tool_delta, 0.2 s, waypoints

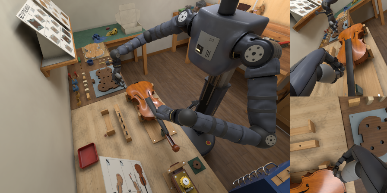R -212 679 761, 55 69 -46, -75 65 8, 3, tips 14 34 125, 16 59 126, 7 45 63, -10 43 56, -22 41 51. L 64 629 424, -9 98 19, 69 20 -70, 0, tips 15 -42 124, 24 -50 125, 6 -50 125, -10 -41 60, -22 -40 55. Base. Camera 1610, -4 73 68, 100 6 0

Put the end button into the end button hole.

R447493495525524525497t502513496i502487495r500500500l500500500 L500500500t500498499i499502500m500502500r500500500l500500500 B500500500
